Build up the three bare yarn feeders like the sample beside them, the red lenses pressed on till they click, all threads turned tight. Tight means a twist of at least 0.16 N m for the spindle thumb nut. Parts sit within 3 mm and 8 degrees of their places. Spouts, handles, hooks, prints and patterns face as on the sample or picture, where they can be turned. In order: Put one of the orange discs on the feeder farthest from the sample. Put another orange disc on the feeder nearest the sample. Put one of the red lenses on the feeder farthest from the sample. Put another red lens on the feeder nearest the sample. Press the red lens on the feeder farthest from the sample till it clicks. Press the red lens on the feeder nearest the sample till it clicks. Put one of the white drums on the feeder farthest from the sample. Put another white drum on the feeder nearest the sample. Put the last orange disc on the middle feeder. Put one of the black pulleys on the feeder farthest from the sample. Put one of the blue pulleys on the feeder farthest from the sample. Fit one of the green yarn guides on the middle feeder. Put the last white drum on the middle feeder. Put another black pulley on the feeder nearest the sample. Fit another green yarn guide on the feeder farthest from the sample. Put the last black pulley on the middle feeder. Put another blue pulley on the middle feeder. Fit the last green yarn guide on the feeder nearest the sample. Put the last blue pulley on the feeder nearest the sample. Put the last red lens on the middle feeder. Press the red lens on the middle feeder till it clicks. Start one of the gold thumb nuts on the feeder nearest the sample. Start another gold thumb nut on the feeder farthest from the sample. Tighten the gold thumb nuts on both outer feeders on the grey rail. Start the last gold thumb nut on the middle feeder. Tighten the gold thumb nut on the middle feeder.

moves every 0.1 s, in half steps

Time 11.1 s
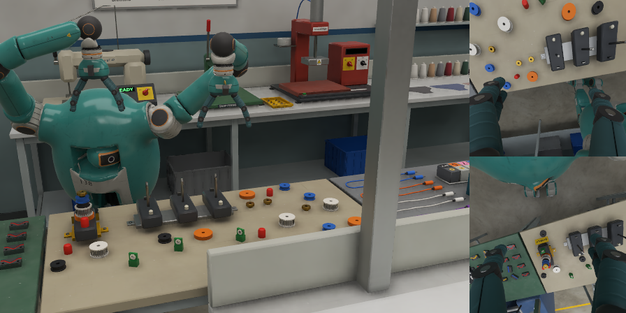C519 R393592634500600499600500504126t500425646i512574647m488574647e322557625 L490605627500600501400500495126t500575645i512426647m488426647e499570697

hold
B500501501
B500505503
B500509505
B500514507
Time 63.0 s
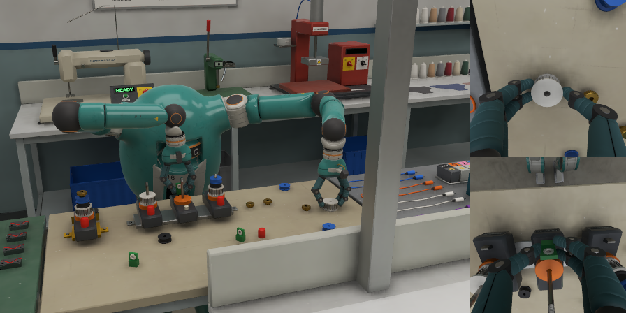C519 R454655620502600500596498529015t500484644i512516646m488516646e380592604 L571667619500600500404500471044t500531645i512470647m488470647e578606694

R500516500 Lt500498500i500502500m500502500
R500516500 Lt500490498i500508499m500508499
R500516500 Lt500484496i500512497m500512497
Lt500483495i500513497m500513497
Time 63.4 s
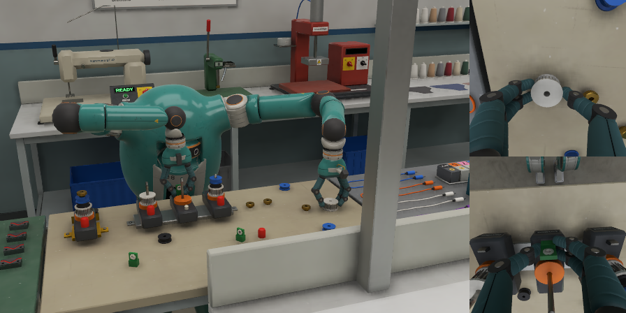C519 R454657620502600500596498529015t500484644i512516645m488516645e380593603 L571667619500600500404500471040t500529645i512472646m488472646e578606694

Rt500510497i500492498m500492498 L498496499t500483495i500514497m500513497
R500506500t500503499i500497500m500497500 L487480498i500513497
R500500500t500499500i500501500m500501500 L473460496
Rt500498500i500502500m500502500 L442454492
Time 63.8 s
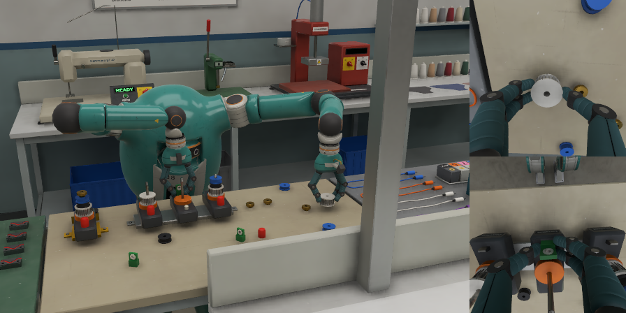C519 R454657620502600500596498529018t500482645i512517646m488517646e380593603 L567662619500600500404500471039t500528645i512472646m488472646e577605694

Rt500497500i500503500m500503500 L412456489
R498500499t500496500i500504500m500504500 L399460489
R498494499i500504500m500504500 L397462488
R500474500 L395462487e480486455
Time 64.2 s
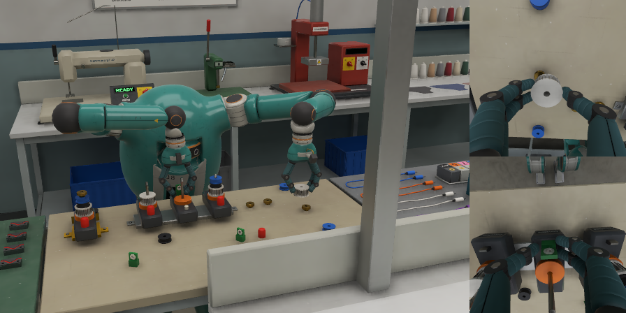C519 R454656620502600500596498529026t500478645i512521646m488521646e380593603 L545653617500600500404500471039t500528645i512472646m488472646e575603687

R500450500t500498500i500503500m500502500 L397464488e475484450
R492434498t500498500m500502500 L397464488e471484446
R477428498t500495501i500505501m500505501 L394464489
R455442496t500491501i500508501m500508501 L395462487
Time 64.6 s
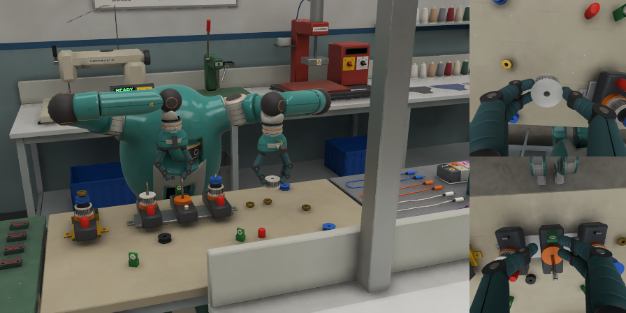C519 R451641620502600500596498529033t500475645i512525646m488525646e377587606 L522645615500600500404500471039t500528645i512472646m488472646e568599675

R435468493 L394464489
R416494491t500495500i500505500m500505500e414502523 L394464489
R403512489e403508531 L395464487
R399524489499500502500e399514538 L397464488
